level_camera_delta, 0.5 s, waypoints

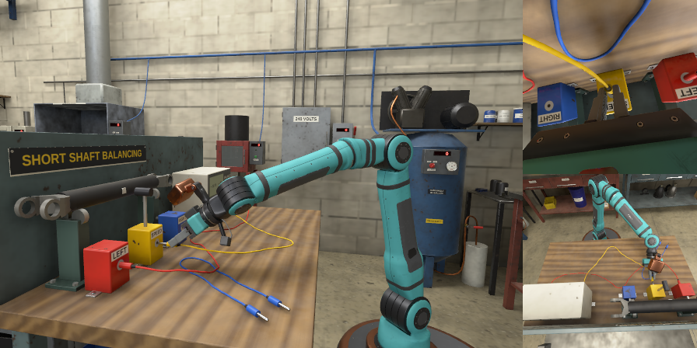R -236 286 835, -77 62 16, -20 0 -98, 12. Base. Camera 351, 0 11 99, 100 -2 0

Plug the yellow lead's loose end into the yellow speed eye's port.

R464501507500500502488 B500500500
